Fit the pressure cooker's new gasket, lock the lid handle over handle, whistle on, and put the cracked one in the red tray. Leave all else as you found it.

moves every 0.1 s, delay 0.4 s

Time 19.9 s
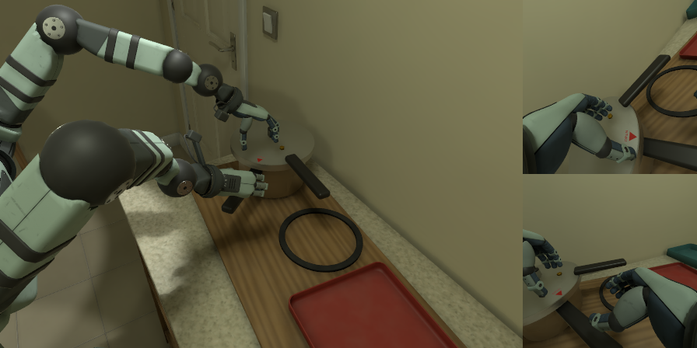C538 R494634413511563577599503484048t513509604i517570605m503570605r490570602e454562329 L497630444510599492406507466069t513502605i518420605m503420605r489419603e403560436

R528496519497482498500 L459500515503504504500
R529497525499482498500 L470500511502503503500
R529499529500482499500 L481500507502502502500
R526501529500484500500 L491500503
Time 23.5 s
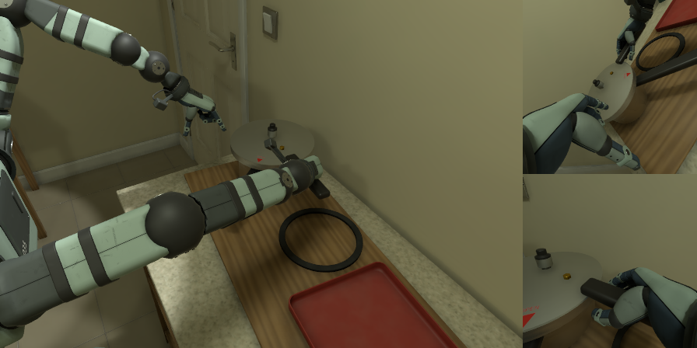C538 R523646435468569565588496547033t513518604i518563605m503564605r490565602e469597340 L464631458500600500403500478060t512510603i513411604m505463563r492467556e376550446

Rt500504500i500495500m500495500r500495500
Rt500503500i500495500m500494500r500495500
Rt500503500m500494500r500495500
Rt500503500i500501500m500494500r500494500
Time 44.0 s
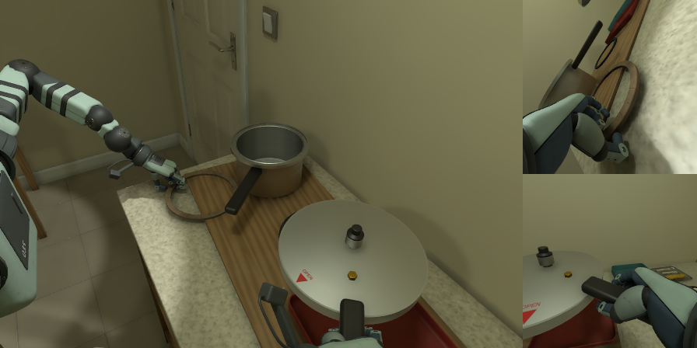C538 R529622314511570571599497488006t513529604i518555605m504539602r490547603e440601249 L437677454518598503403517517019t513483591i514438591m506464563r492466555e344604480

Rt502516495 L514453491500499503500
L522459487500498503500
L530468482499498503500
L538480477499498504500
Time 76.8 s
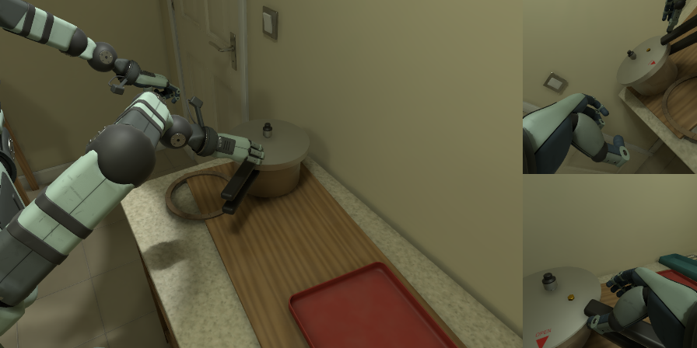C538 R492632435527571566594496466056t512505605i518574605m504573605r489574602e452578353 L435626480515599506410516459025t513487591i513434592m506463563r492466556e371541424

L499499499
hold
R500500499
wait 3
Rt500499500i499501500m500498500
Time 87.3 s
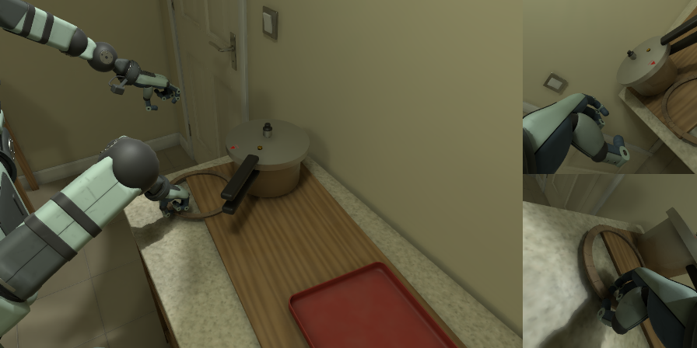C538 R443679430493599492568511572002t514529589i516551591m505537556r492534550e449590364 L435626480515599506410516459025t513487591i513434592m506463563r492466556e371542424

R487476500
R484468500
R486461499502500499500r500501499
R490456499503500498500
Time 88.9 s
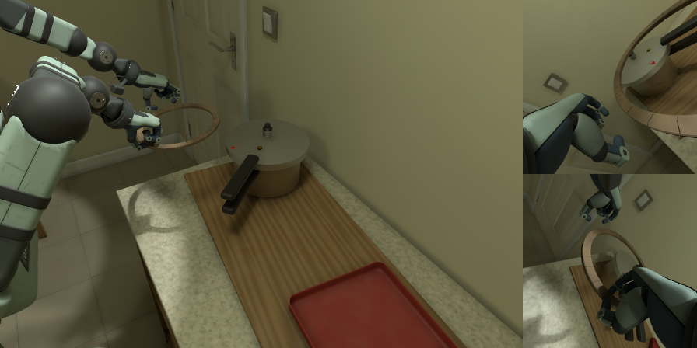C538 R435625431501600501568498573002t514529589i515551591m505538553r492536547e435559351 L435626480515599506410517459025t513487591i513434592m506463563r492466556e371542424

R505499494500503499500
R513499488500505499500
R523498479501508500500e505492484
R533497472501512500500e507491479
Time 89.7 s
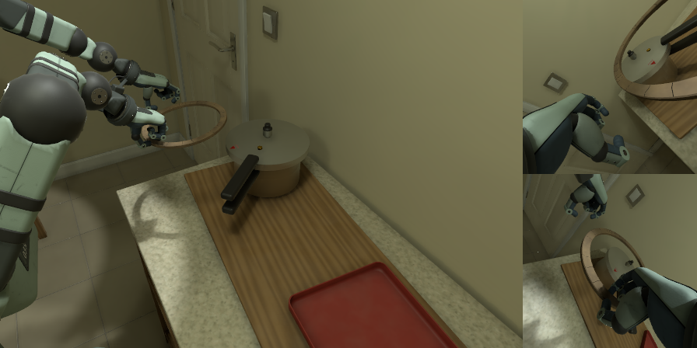C538 R441622426502600502574497568002t514529589i515551591m505538553r492536547e436557346 L435626481515599506410516459025t513487591i513434592m506463563r492466556e371542424

R541496466501515499500
R541496466501515499500e503497482
R540497466500515499500e501497485
R540497466500515498500
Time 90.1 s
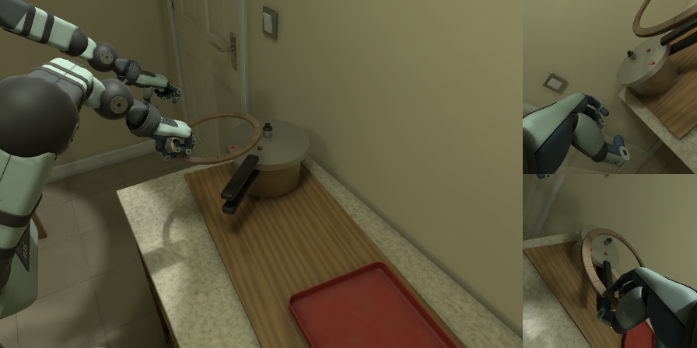C538 R459621412504600502586496550002t514529589i515551591m505538553r492536547e439553336 L435626480515599506410516459025t513487591i513434592m506463563r492466556e372541424

R540499467500515498500
R540503467501516499500e507503493
R540508468501515499500e506503495
R539512468500513499500
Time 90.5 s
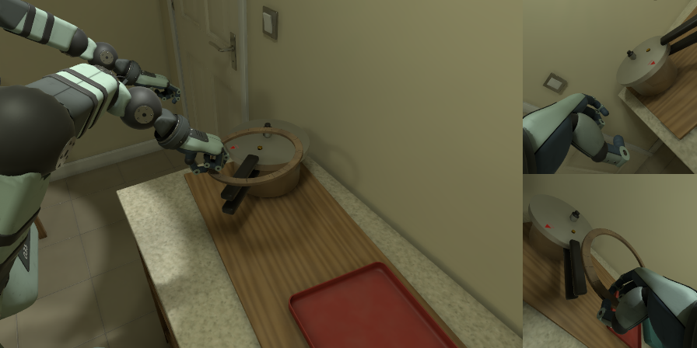C538 R477620397505600501596495529002t514529589i515551591m505538553r492536547e441552327 L435626480515599506410516459025t513487591i513434592m506463563r492466556e371542424

R537517469500511499500
R536522470500510499500
R534526471500510499500
R533528473500510500500
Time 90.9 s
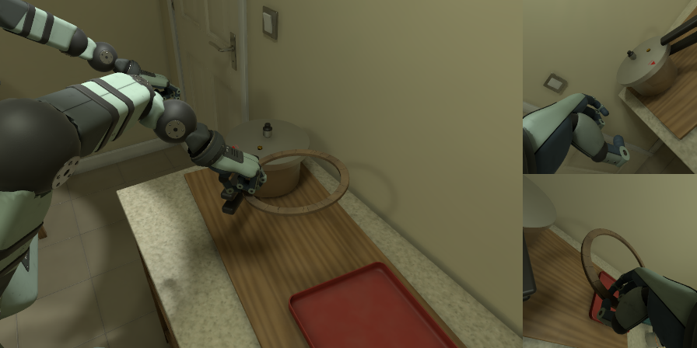C538 R493621385506600501599494508002t514529589i515551591m505538553r492536547e445553323 L435626480515599506410516459025t513487591i513434592m506463563r492466556e371542424

R532530474500509500500
R531531474500509499500
R530529474500509499500t505516492i504484489
R527526477500508499500
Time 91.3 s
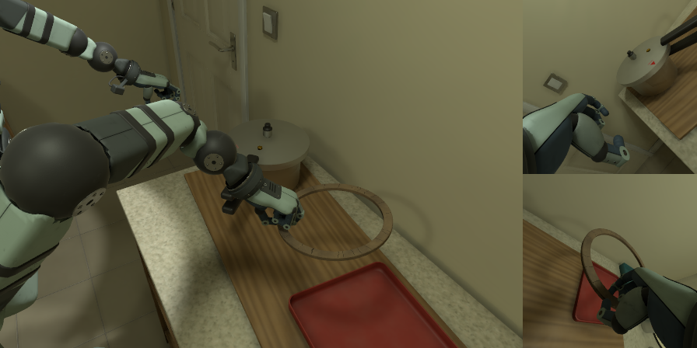C538 R510630371507600499599493491002t514529589i515551591m505538553r492536547e452559320 L435626480515599506410516459025t513487591i513434592m506463563r492466556e371542424

R520520483500506499500
R512512489501504499500
R505504495
R500500498
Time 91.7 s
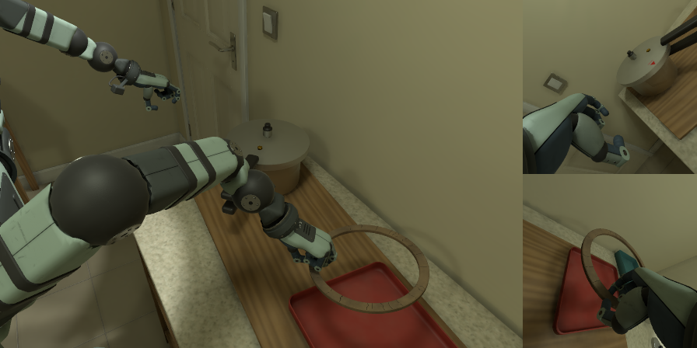C538 R526645358506600498597494475002t514529589i515551591m505538553r492536547e460568320 L435626480515599506410516459025t513487591i513434592m506463563r492466556e371542424

hold
Rt500514492
hold
hold
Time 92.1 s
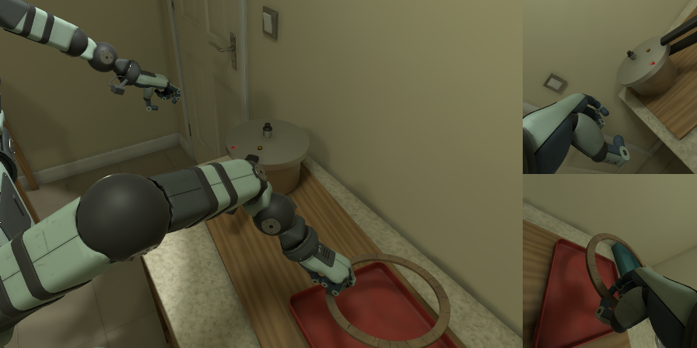C538 R532652353506600499595494469002t517530589i515550591m505538553r492536547e464573320 L435626480515599506410516459025t513487591i513434592m506463563r492466556e371542424

R499499500t499513494i504483488
hold
R498499500499500500500
hold
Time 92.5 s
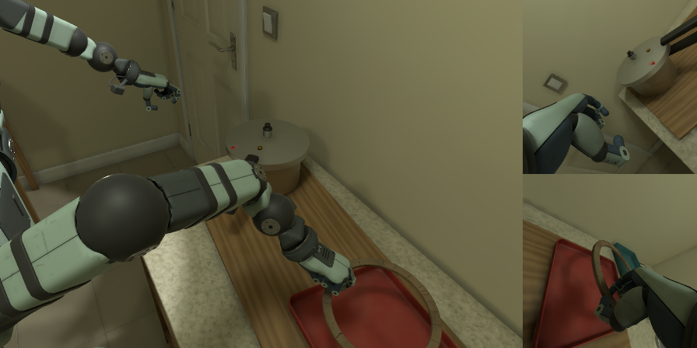C538 R532652353506600499595493469001t519531588i515551591m505538553r492536547e464573320 L435626480515599506410516459025t513487591i513434592m506463563r492466556e371542424

hold
hold
R499503500499500499500
R499509502499500498500
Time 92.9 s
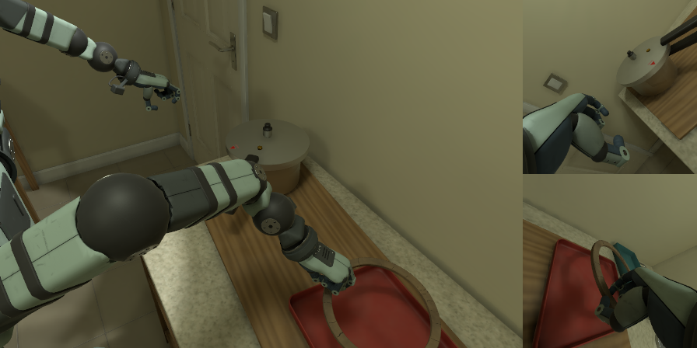C538 R532652353506600498595493469001t518531588i515551591m505538553r492536547e464573320 L435626480515599506410516459025t513487591i513434592m506463563r492466556e371542424

R499518504497500497500
R498524505496500497500
R498527506495500497500t498513494i504483487
R498527506495500496500
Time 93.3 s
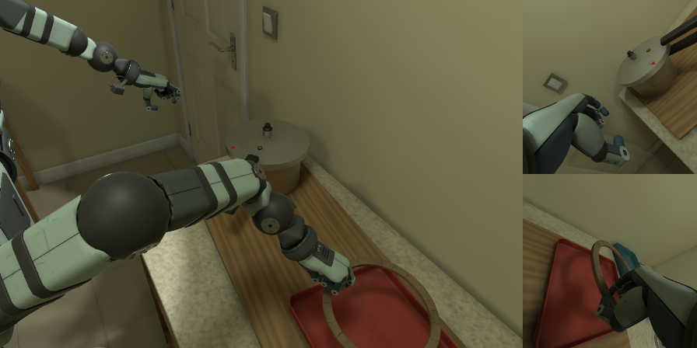C538 R532653353507600497595493469001t518531588i515551591m505538553r492536547e464573321 L435626480515599506410516459025t513487591i513434592m506463563r492466556e371542424

R498525504497500496500
R498521502498500498500
R498517501499500499500
R499514500
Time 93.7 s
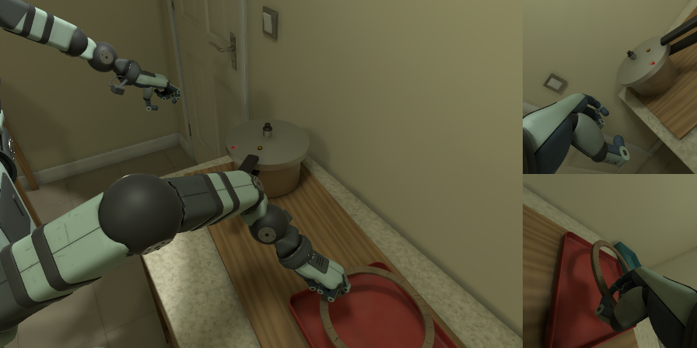C538 R532663355510599492594488469001t518531589i515551591m505538553r492536547e466579328 L435626480515599506410516459025t513487591i513434592m506463563r492466556e371542424

R499512499
R499511499
R499508500
R499504500t500510496i503486490
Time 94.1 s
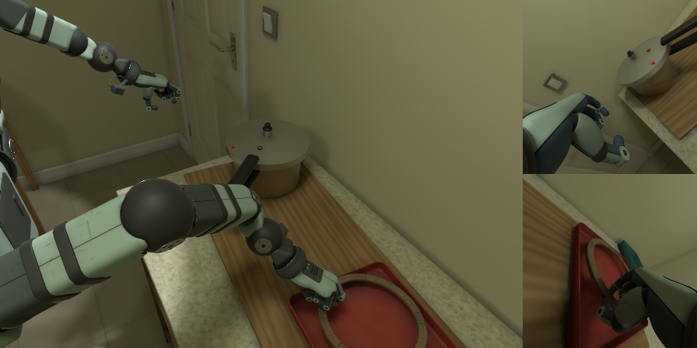C538 R532672357513598488594484470001t516531588i515551592m505538553r492536547e467586333 L435626480515599506410516459025t513487591i513434592m506463563r492466556e371541424

R499501499t500503499i501495497
Rt500499500i500500501
Ri500501500
hold
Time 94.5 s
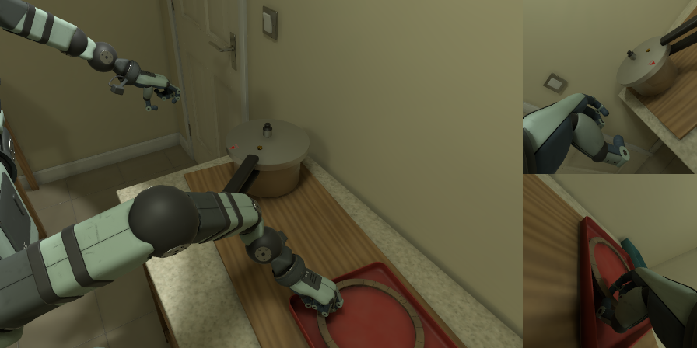C538 R532678357513598488594483470001t516530588i515551591m505538553r492536547e468589334 L435626480515599506410516459025t513487591i513434592m506463563r492466556e371542424

Rt500499500i500501499
Rt500497501i500502499
Rt499492501i499507499m500499503r500499502
Rt499491501m500500505r500498505
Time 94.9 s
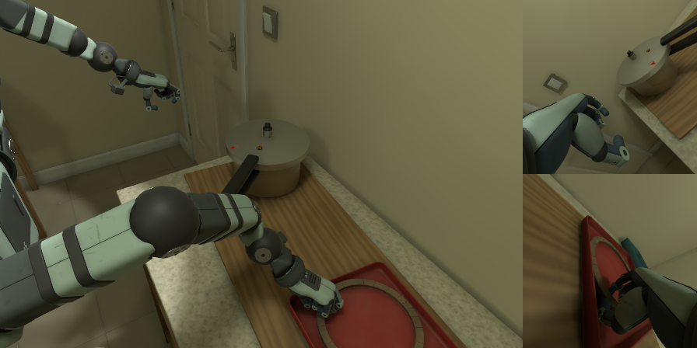C538 R532678357514598488594483470004t516528589i515552593m505538553r492536547e468589334 L435626480515599506410516459025t513487591i513434592m506463563r492466556e371542424

Rt499495501i499504500m500500505r500498505
Rt499498500m500500505r500499505
Rt499499501m500499504r500500504
Rm500499504r500500503
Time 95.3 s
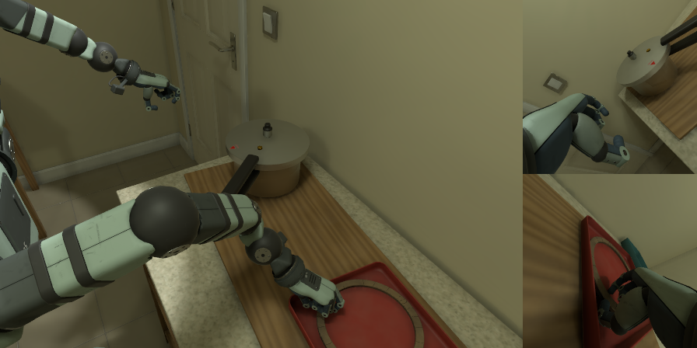C538 R532678357514598488594483470007t516527589i515554592m505538553r492536547e468589334 L435626480515599506410516459025t513487591i513434592m506463563r492466556e371542424

Rt499498501r500500502
hold
hold
R499495499e501500496
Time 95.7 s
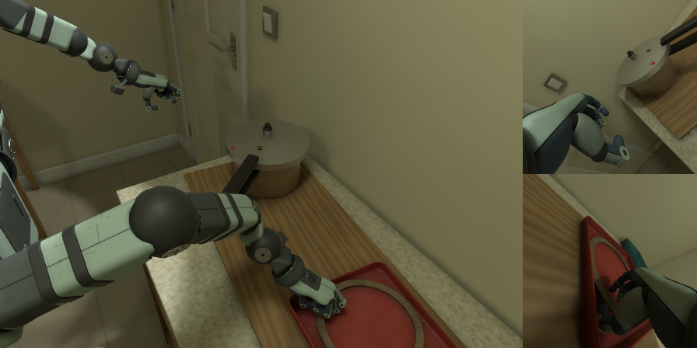C538 R532678357514598488594483470015t514520590i514560591m505537560r492534553e468589334 L435626480515599506410516459025t513487591i513434592m506463563r492466556e371542424

R499487499
R499476499
R496468497t500498500i500502500
R492463496500498500500t500495500i500505500
R488462494500496500500t499492500i499508500
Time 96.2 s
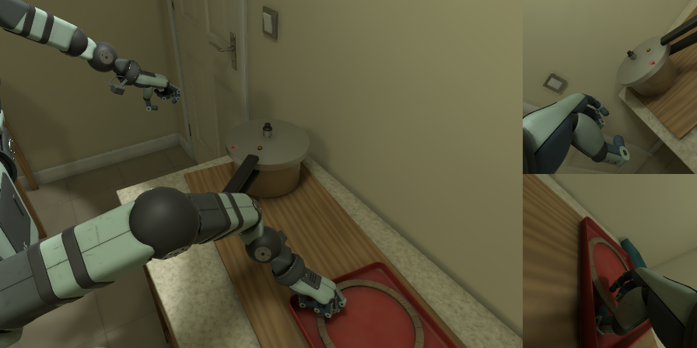C538 R532677357514598488594483470017t514519591i514560591m505536562r492534555e469589334 L435626480515599506410516459025t513487591i513434592m506463563r492466556e371542424

R482461491500492500500t499491501i499509501
R477461488500487500500
R471461485500485500500
R468461483500484501500
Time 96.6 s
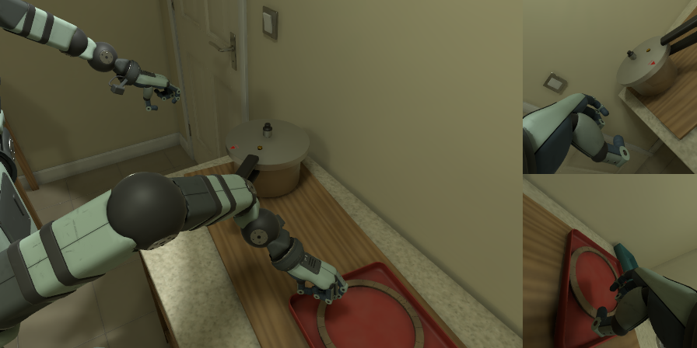C538 R530662356514598488595483472021t514516591i514563592m505536562r492534555e466580330 L435626480515599506410516459025t513487591i513434592m506463563r492466556e371542424

R468462484500484501500e477479449
R471465485500486501500
R478474489500489500500
R486484493499493500500
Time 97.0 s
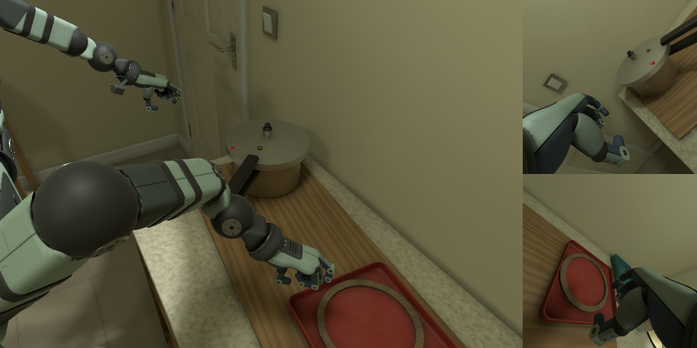C538 R519645351517598491598483491033t513508592i513570592m505536562r492534555e458565314 L435626480515599506410516459025t513487591i513434592m506463563r492466556e371542424

R493492497499497501500
hold
hold
hold
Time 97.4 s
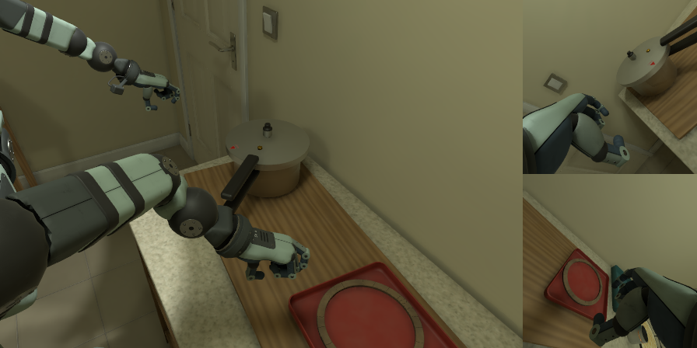C538 R508632346518598495598483511033t513508592i513570592m505536562r492534555e448557294 L435626480515599506410517459025t513487591i513434592m506463563r492466556e371542424

hold
hold
hold
hold
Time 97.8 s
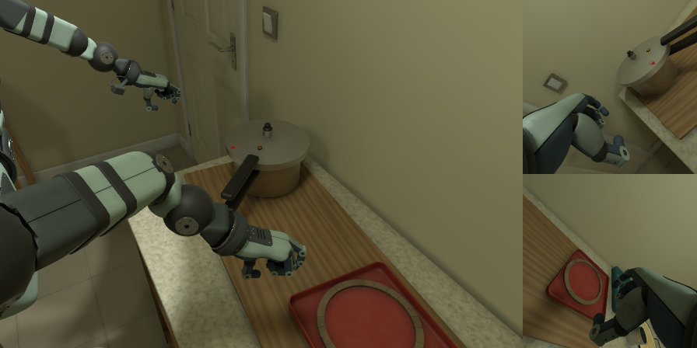C538 R507631345517598494598484512033t513508592i513570592m505536562r492534555e446557292 L435626480515599506410516459025t513487591i513434592m506463563r492466556e371542424

hold
hold
hold
hold
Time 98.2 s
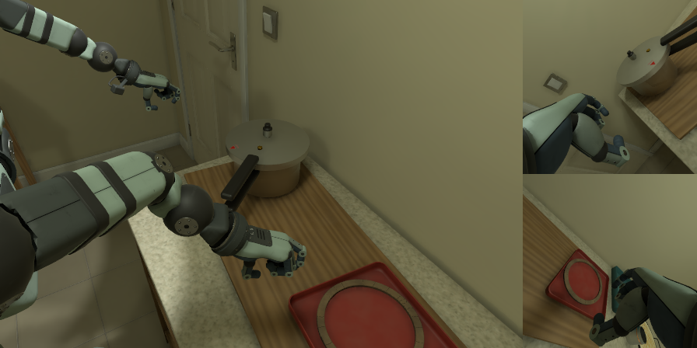C538 R507631345517598494598484512033t513508592i513570592m505536562r492534555e446557292 L435626480515599506410517459025t513487591i513434592m506463563r492466556e371542424

hold
hold
hold
hold
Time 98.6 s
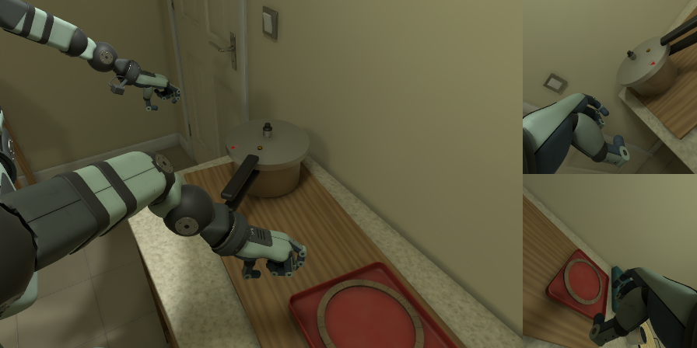C538 R507631345517598494598484512033t513508592i513570592m505536562r492534555e446557292 L435626480515599506410516459025t513487591i513434592m506463563r492466556e371542424

done
